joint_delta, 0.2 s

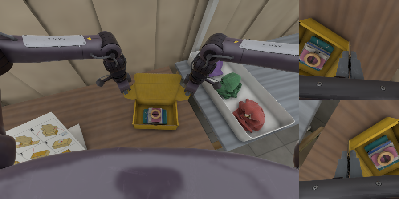R joints 96 45 -111 101 -69 0 86, 480 -203 985, 3 3 -100, -86 51 -1, 2. L joints 96 32 -112 97 -68 2 91, 490 130 985, 3 -3 -100, 89 46 1, 2. Torso joints 843. Base. Head 0 60. Camera 124 0 1537, 50 0 -87, 0 -100 0

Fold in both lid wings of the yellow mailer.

R481512517559500444738498 L475512529556490438740498
